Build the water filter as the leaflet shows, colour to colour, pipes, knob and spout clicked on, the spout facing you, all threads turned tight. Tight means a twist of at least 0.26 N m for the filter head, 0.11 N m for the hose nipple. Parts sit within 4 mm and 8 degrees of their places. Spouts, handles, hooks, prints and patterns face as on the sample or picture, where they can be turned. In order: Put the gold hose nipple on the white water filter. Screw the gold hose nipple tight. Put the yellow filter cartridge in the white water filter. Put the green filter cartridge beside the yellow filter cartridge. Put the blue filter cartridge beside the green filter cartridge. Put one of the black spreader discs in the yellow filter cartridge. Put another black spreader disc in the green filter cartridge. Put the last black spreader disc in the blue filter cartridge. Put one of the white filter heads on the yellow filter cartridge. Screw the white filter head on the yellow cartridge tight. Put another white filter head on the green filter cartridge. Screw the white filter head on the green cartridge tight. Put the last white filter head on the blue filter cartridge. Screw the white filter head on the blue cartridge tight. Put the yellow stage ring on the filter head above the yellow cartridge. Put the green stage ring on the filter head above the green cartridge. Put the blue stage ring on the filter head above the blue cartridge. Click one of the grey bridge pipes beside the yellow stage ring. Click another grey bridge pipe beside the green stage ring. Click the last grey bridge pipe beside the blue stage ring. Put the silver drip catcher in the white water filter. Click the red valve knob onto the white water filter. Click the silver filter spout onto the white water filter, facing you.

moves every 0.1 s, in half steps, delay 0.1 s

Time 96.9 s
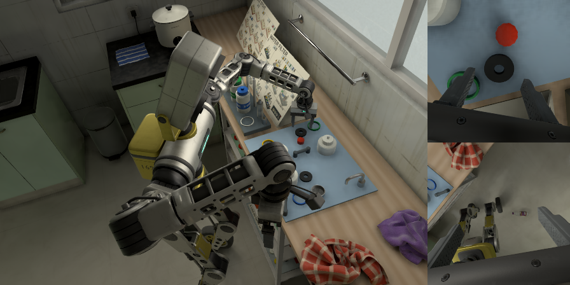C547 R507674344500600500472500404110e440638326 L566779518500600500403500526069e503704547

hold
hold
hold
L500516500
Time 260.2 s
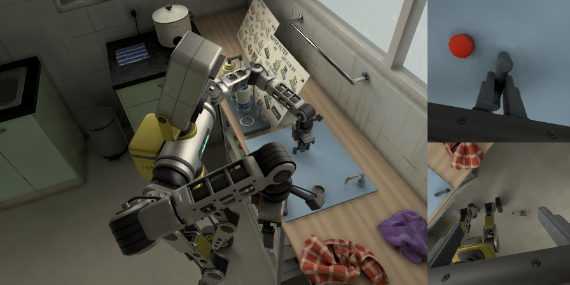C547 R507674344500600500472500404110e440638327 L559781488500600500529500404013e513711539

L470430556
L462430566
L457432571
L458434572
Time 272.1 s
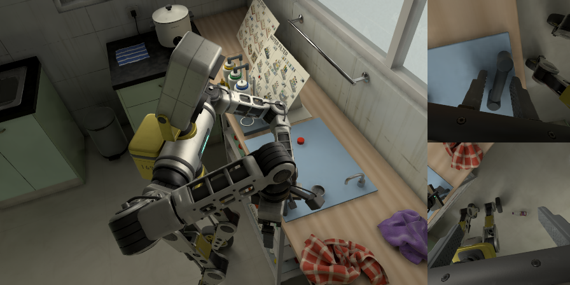C547 R507674344500600500472500404110e440638327 L531787420500600500401500515026e531727492

hold
hold
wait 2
L500488500
L502476503500498500500
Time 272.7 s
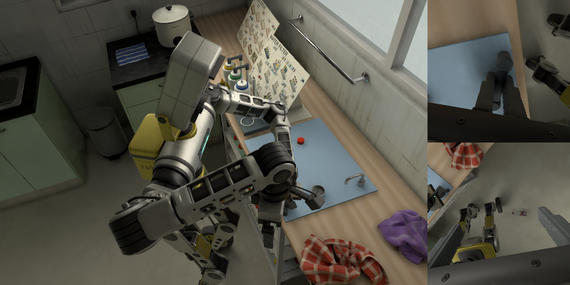C547 R507674344500600500472500404110e440638327 L531787420500600500401500515013e531727492

L511462515500492500500
L520454530501486502500
L530452552501478502500
L538456570500472500500
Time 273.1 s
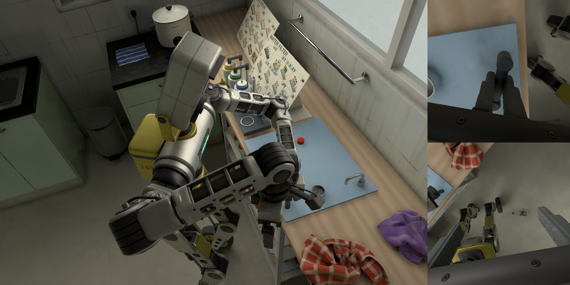C547 R507674344500600500472500404110e440638327 L535777427500600500400500505013e532723498

L543460584500466500500
L543464591500464500500
L539468595500462500500
L533468598500462500500
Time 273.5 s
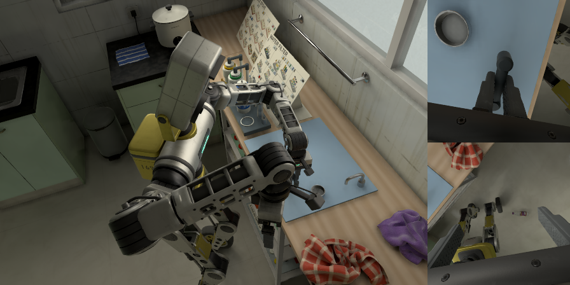C547 R507674344500600500472500404110e440638327 L543770443500600499402500482013e530718512

L526468602501462502500
L520468604501464502500
L516470604502464499500
L511468604502462499500
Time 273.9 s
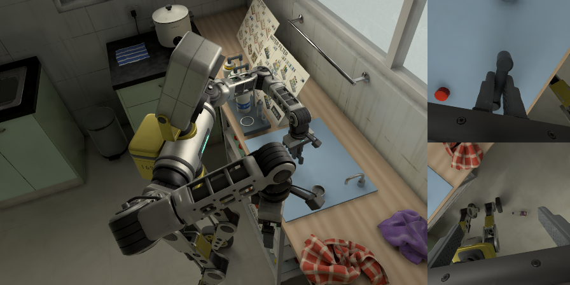C547 R507674344500600500472500404110e440638327 L549762468500600500412500452013e518710533

L507468604501462502500
L501468606501464502500
L494468607500464500500
L489468605500464500500
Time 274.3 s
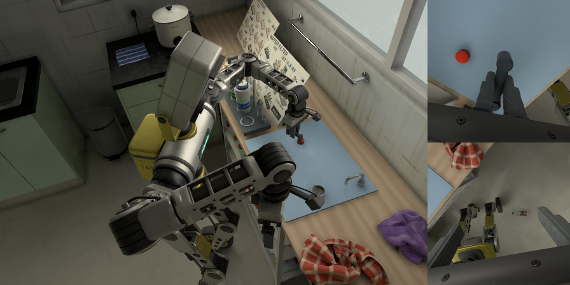C547 R507674344500600500472500404110e440638327 L550755491500600500429500429013e504701547

L483468602500464500500
L478468602501462502500
L473468601501462502500
L468468601502464499500
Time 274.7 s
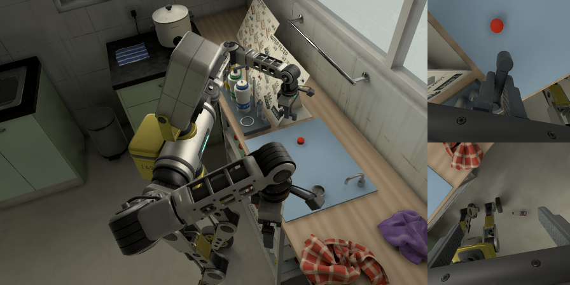C547 R507674344500600500472500404110e440638327 L545748514499600499452499412013e487690555

L462468598502464499500e417460515
L456468597500464500500
L451468592500462500500
L446468591501462502500
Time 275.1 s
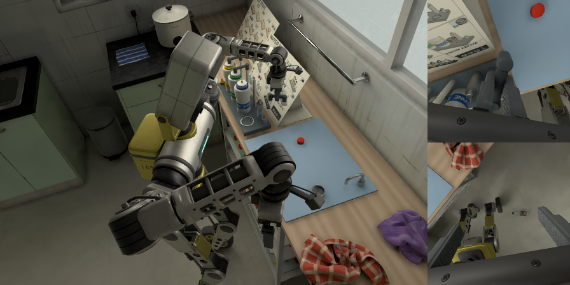C547 R507674344500600500472500404110e440638327 L537742532500600500474500403013e472684558

L441468587501464502500
L438468584500464500500
L433470580500462500500e427484484
L432476574501462502500
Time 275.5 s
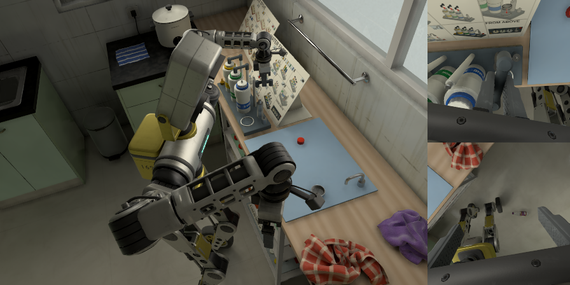C547 R507674344500600500472500404110e440638327 L523734553500600500506500400013e450676555

L437486564501468502500
L446492551500474500500
L461498536500482500500
L475502521501488502500
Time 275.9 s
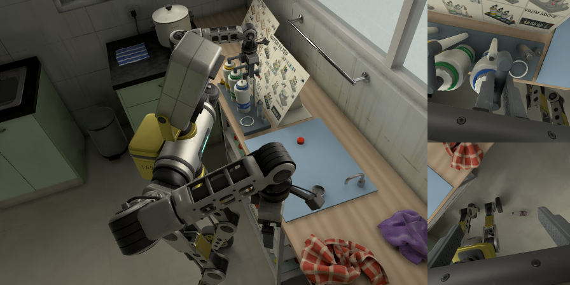C547 R507674344500600500472500404110e440638327 L512732564500600500525500403013e442674552

hold
L498500501
hold
L500500500
L500502500
L500510500
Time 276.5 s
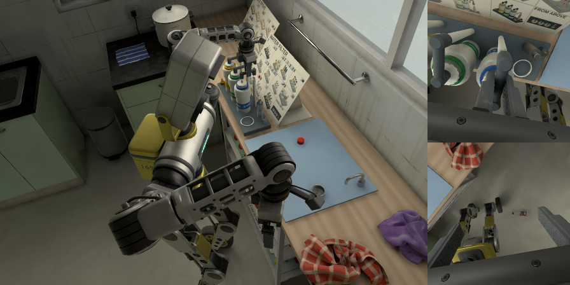C547 R507674344500600500472500404110e440638327 L510732566499600500528500404013e439673551

L498518501
L498526501
L498528501
L500524500e499512503
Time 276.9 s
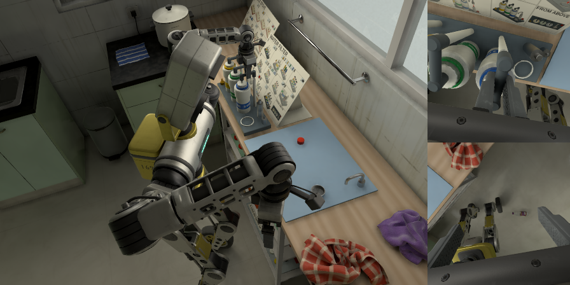C547 R507674344500600500472500404110e440638327 L509737566499600500528500404013e439674552

L500516500
L500508500
hold
hold
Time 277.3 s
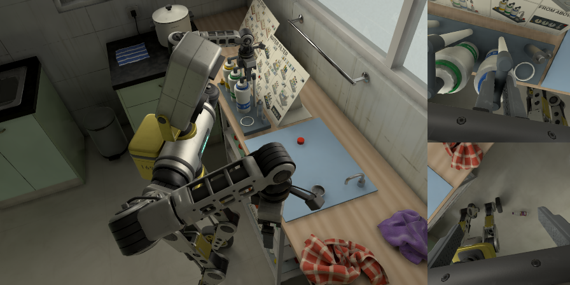C547 R507674344500600500472500404110e440638327 L509739566500600500528500404013e439675552

L500516500
L500526500
L500534500
L500542500
hold
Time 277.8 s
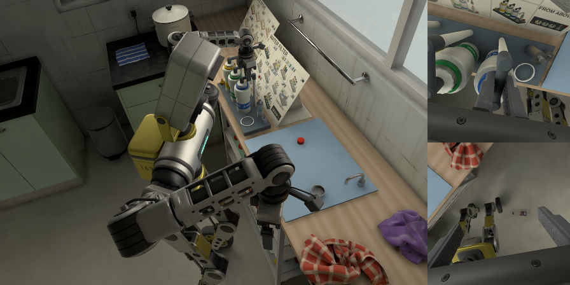C547 R507674343501600501472501404110e440638327 L509739566501600501529501404014e439675552

hold
L500526500
L500514500
L500510500
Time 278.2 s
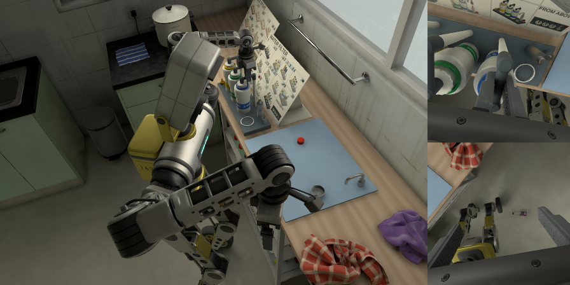C547 R507675343500600501472501404110e440638327 L509740566501600501529501404013e439675552

hold
hold
L500504500
L500496500
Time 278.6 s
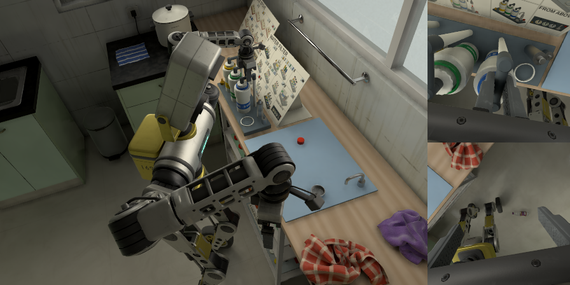C547 R507674344500600500472501404110e440638327 L509740566500600501529501404013e439675552

hold
hold
hold
L500496500498500501521
hold
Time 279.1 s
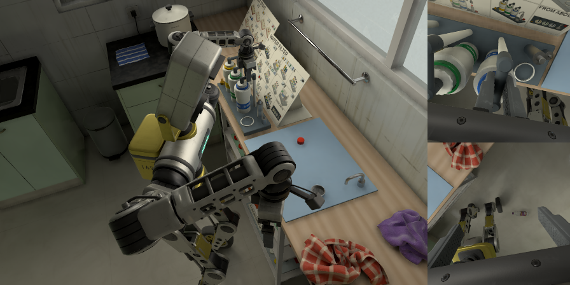C547 R507674344500600500472500404110e440638327 L509740566500600500529500404025e439675552

hold
hold
hold
hold
L500488500
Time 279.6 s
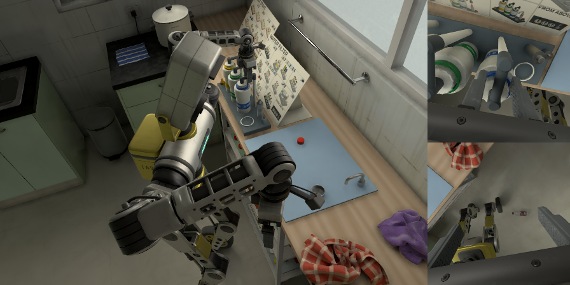C547 R507674344500600500472500404110e440638327 L509739566500600500529500404034e439675552

L500472500
L503456494500502500500
L512446484500506500500e505496501
L528448468500512500500e517496506
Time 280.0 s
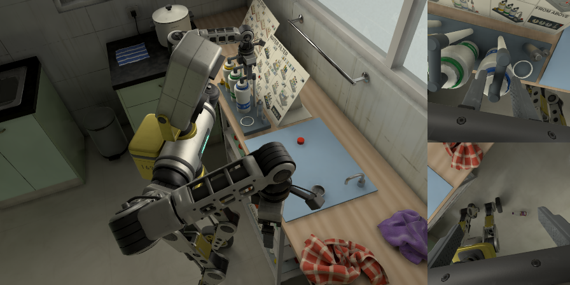C547 R507674344500600500472500404110e440638327 L510733565500600500528500404034e439673551

L541460451500520500500e535500512
L554480432500526500500
L564500419500530500500
L565514412500532500500
